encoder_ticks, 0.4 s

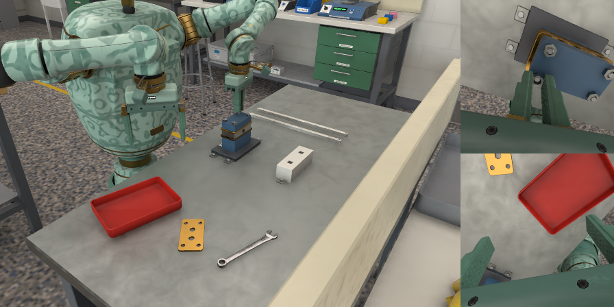R joints 125 52 -103 111 -109 111 -117, 453 -241 214, 1 0 -100, -67 -75 0, 110. L joints 127 40 -117 126 127 -85 114, 389 160 132, 0 0 -100, 19 -98 0, 12. Torso joints 291. Base. Camera 1075 -732 629, -54 67 -51, 78 63 0
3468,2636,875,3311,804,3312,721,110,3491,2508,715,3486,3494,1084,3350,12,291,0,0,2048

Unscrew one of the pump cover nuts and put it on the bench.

3468,2636,875,3311,804,3312,721,110,3587,2465,611,3485,3507,1188,3903,0,291,0,0,2048
